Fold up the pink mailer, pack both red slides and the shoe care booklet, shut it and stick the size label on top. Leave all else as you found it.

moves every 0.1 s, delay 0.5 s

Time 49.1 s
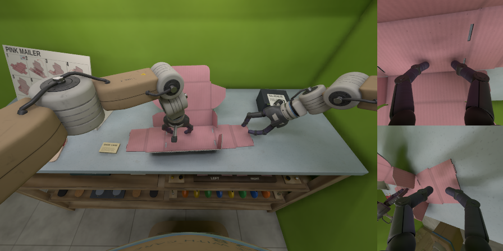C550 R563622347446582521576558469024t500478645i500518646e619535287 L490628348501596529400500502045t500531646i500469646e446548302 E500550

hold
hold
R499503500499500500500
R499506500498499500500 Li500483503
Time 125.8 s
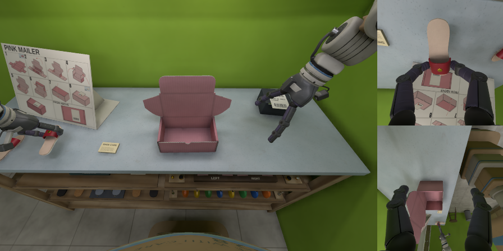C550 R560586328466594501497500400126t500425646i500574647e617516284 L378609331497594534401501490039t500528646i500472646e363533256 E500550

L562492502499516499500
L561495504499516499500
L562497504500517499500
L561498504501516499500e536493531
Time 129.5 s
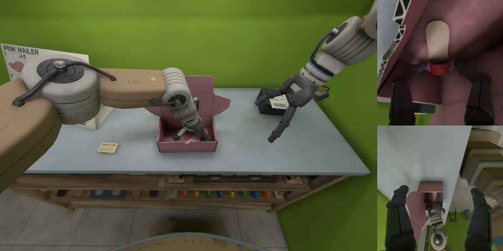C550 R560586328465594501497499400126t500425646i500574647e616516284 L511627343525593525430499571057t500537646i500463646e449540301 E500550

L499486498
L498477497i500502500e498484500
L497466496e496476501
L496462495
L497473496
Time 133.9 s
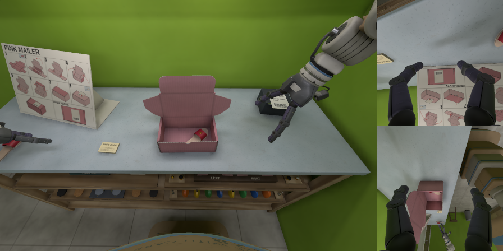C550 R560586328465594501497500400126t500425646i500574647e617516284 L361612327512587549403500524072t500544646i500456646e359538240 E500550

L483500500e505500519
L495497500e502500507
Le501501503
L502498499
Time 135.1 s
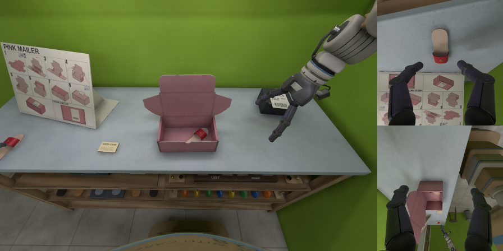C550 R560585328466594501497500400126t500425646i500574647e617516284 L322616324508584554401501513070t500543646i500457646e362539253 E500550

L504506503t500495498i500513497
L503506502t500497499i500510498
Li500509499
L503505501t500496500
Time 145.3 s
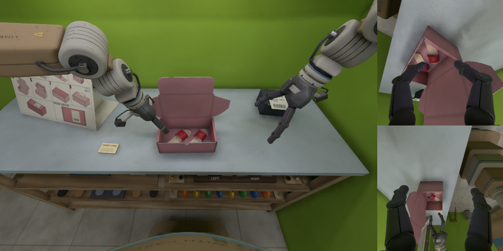C550 R560587328465594501497499400126t500425646i500574647e617517284 L475603336526594523435499576058t500538646i500463647e409522299 E500550

hold
Li500499499
L498499498t500495500i500505499
L490499498t500487500i500511499
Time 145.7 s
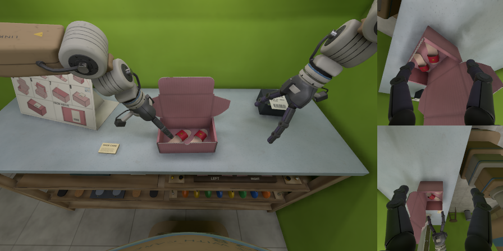C550 R560587328465594501497500400126t500425646i500574647e617517284 L475603336526594523435499576119t500568648i500432649e409522299 E500550

L481499498t500487500i500511499e485497494
L472499498t500490500i500511500
L466499497500502500500t500494500i500512500
L464502496500508501500t500495500i500512500
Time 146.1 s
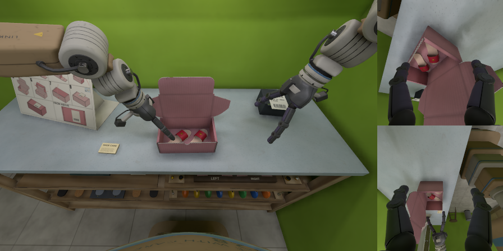C550 R560587328465594501497500400126t500425646i500574647e617517284 L475603336526594523435499576126t500574646i500427647e409522299 E500550

L465505496500514501500t500495500i500512500
L465507496499518501500t500494500i500505500
L465508496499519502500t500493500i500505500
L466510496500519501500t500492500i500504500
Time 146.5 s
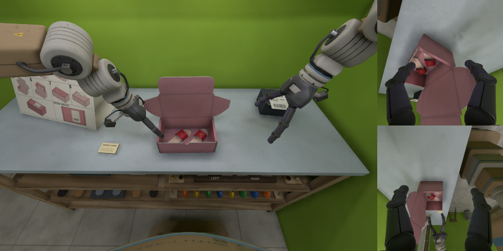C550 R560587328465594501497499400126t500425646i500574647e617517284 L466603336526594523435499576102t500559646i500441647e403521296 E500550

L466511495500519501500t500499500i500502500
L466511495500519500500t500499500i500508500
L466511495500519500500t500499500i500502500
L466512495500519500500t500496500e493502495
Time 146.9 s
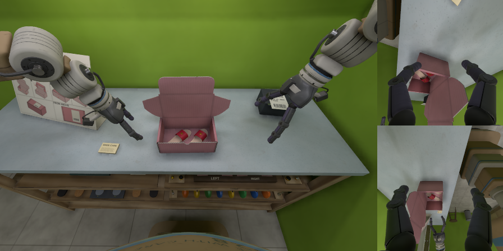C550 R560587328465594501497500400126t500425646i500574647e617517284 L451605334529594517452499588084t500553646i500452647e391523290 E500550

L467512495500518499500t500498500e496502497
L467511495501517499500t500496500i500507499e496502497
L468511495501515499500t500498499i500499499
L475508496500509500500t500496499i500506499
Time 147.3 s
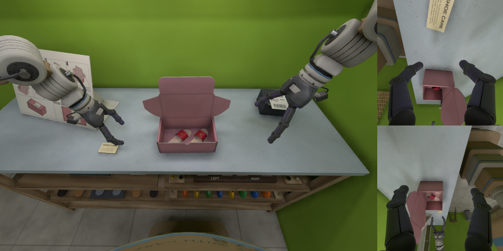C550 R560587328465594501497500400126t500425646i500574647e617517284 L437610333532594508479499598074t500549646i500458647e384526285 E500550

L483505496500503500500t500500499i500496500
L492502497
hold
hold
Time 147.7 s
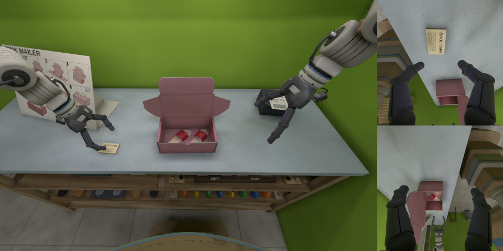C550 R560587328465594501497500400126t500425646i500574647e617517284 L423616331535594500504498600068t500545646i500460646e381527282 E500550

hold
Li500499500
hold
L502498499
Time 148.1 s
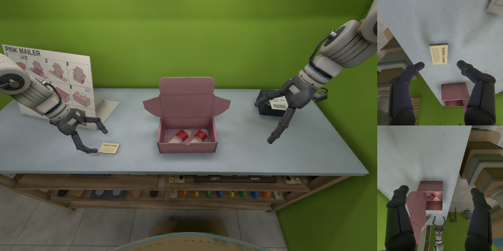C550 R560587328465594501497500400126t500425646i500574647e617517284 L417619330535594498510498600069t500544645i500458646e379528281 E500550

hold
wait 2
L505511498t500495493i500505493
L510523497500499500500
L512529497t500495493i500504493
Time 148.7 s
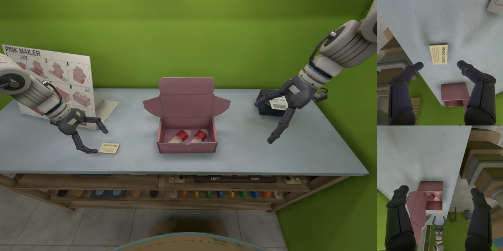C550 R560587328465594501497500400126t500425646i500574647e617517284 L417619330535594498510498600070t500544645i500457646e379528281 E500550

L511527498t500497495i500503494
L507520498t500498501i500502500
L504513498t500496502i500508500
L502507498t500500499i500500499
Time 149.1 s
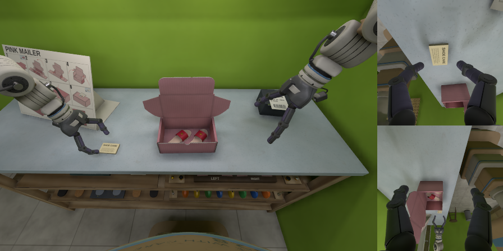C550 R560587328465594501497500400126t500425646i500574647e617517284 L418622330535594498509499600064t500541642i500460643e380529282 E500550

Lt500499501i500505498
Lt500495500i500510496
Lt500491500i500513497
Lt500495500i500507499
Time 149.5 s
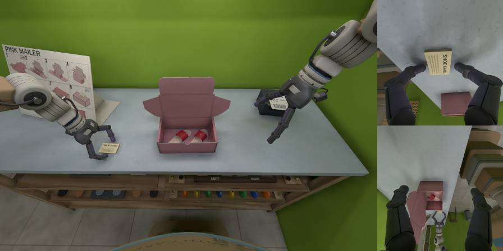C550 R560587328465594501497500400126t500425646i500574647e617517284 L422631330535594499509498600056t500536637i500464636e382536285 E500550

Lt500503500i500492502
L499505494t500502500i500505497
L499505495t500498500i500509495
L499505496t500494499i500513494
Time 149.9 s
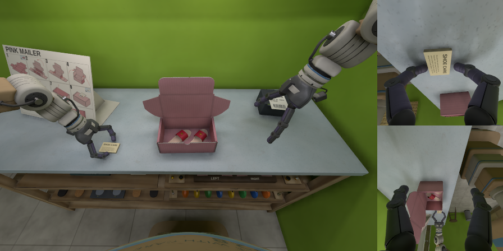C550 R560588329465594501497499400126t500425646i500574647e617517285 L422632331535594500508497600047t500534635i500470634e382536285 E500550

L499505496t500493499i500510496
L499505495t500493498
L499505495i500508498
L499503495
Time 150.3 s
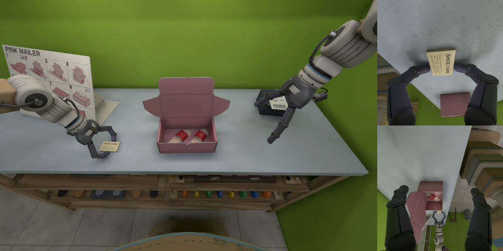C550 R560588328465594501497500400126t500425646i500574647e617517284 L422632330535594500509497600044t500535633i500475632e382537285 E500550

L499500495
L498495496
L498485497
L497472498i500507497
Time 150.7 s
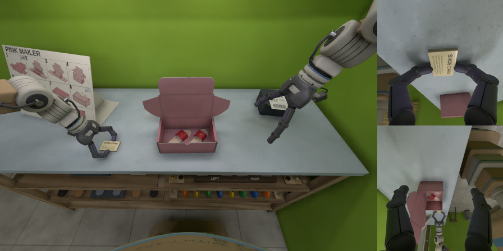C550 R560588328465594501497500400126t500425646i500574647e617517284 L423633330535594500509497600040t500535631i500479630e382537285 E500550

L494459499t500496499i500505498
L494461499t500497499i500504498
L497478499t500496499i500505498
Li500506498
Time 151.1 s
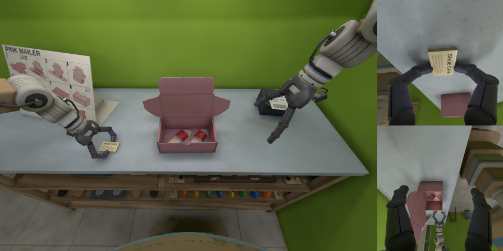C550 R560587328465594501497499400126t500425646i500574647e617517284 L422632329535594499509498600039t500534632i500478631e382536285 E500550

L500499499i500505498
Lt500497500i500504499
hold
L502498498i500504498
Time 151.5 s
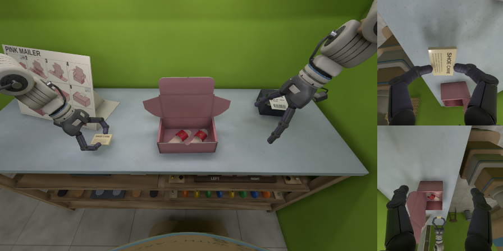C550 R560587328465594501497500400126t500425646i500574647e617517284 L420618329535594499508498600039t500534632i500478631e379529281 E500550

L512492499500495501500
L525486499500488501500e504492502
L539480498500482502500
L549477498499478502500
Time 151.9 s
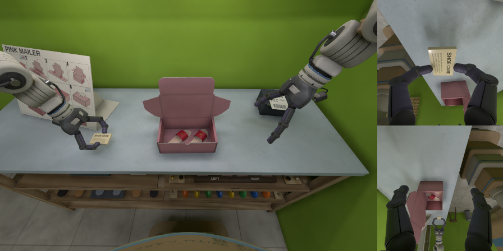C550 R560587328465594501497499400126t500425646i500574647e617517284 L420617329535594498509499600039t500534632i500478631e379528281 E500550

L555479501499475501500t500497499i500505498
L557484505500474500500t500496499i500506498
L557491508500475499500i500507497
L557495510501475498500t500495498i500508496
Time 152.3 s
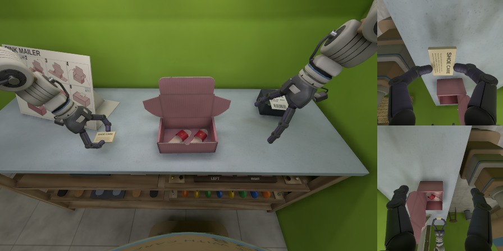C550 R560587328465594501497499400126t500425646i500574647e617517284 L427614329534594502497499600039t500534633i500478631e380527281 E500550

L558497512501475497500t500494498i500509496e547499525
L557498512501476497500
L555500512501483498500
L555505512501492499500
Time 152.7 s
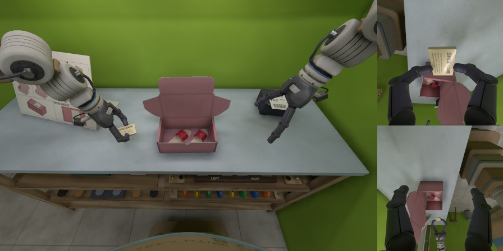C550 R560587328465594501497499400126t500425646i500574647e617517284 L450606331529595513462499593039t500534633i500478631e387523287 E500550

L548518512
L536529512
L519532507
L506528503
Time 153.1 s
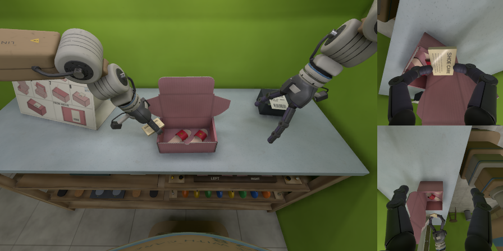C550 R560587328465594501497500400126t500425646i500574647e617517284 L474606337526594523433500574038t500533632i500478631e406523298 E500550

L498519500
L498513499t500495498i500507497
L498508499t500497498i500505498
L499503499i500504499
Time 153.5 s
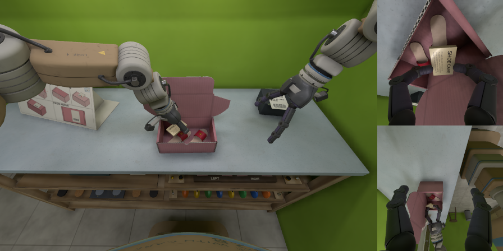C551 R560587328465594501497500400126t500425646i500574647e616517284 L493615342525594524430500572037t500533632i500479631e427529303 E500550

hold
Lt500497499
hold
L499499499500499500500
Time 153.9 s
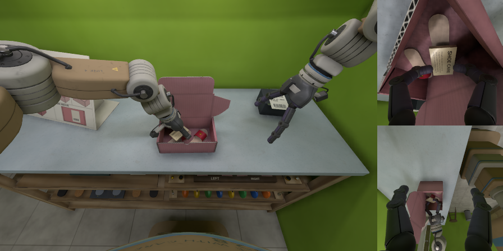C550 R560587328465594501497500400126t500425646i500574647e617517284 L493623343525594525430500572037t500533632i500479631e430536303 E500550

hold
hold
hold
hold
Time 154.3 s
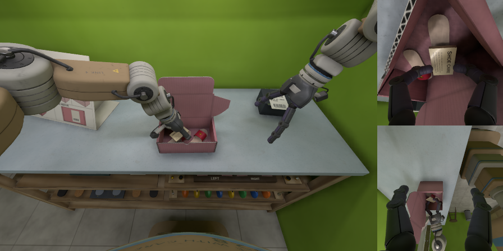C550 R560587328465594501497500400126t500425646i500574647e617517284 L493624343525594525430500572038t500533632i500479631e430537304 E500550

L498499499
L497499499
hold
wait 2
Lt500499500i500503499
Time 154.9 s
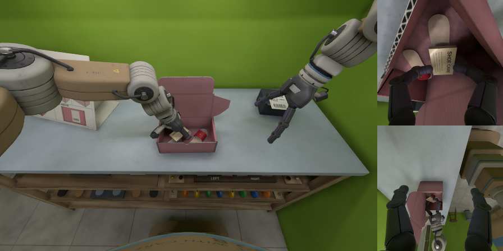C550 R560587328465594501497500400126t500425646i500574647e616517284 L493624343525594525430500571038t500533632i500479631e430537304 E500550

Lt500499500i500501500
Lt500502503i500498500
Lt500504506i500495500
Lt500508509i500487502
Lt500503503i500487504
Lt500498496i500491503
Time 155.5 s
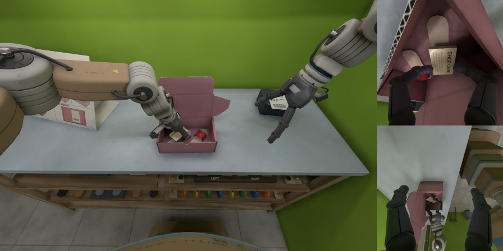C550 R560587328465594501497500400126t500425646i500574647e616517284 L493624343525594525430500571038t500533632i500479631e430537304 E500550

hold
hold
hold
hold
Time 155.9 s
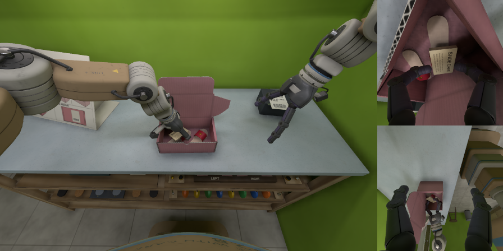C550 R560587328465594501497500400126t500425646i500574647e617517284 L493624343525594525430500571047t500538638i500474631e430537303 E500550

L499497498
L499492498
L499483498
L498472497e497481499
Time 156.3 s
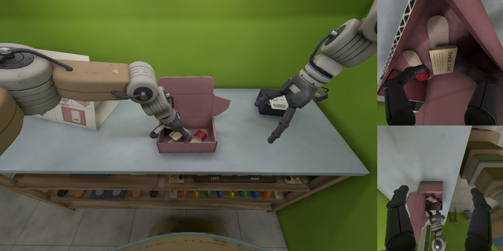C550 R560587328465594501497500400126t500425646i500574647e616517284 L493624343525594525430500571053t500535634i500465634e430537304 E500550

L496463496e496475498
L496464496e494476497
L498479497
hold
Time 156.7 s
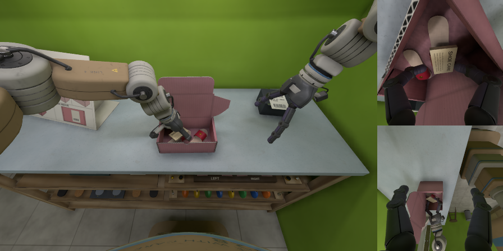C551 R560587328465594501497499400126t500425646i500574647e616517284 L493623343525594525430500571053t500536634i500465634e430536303 E500550

L499498499
hold
L492493493
L480482482
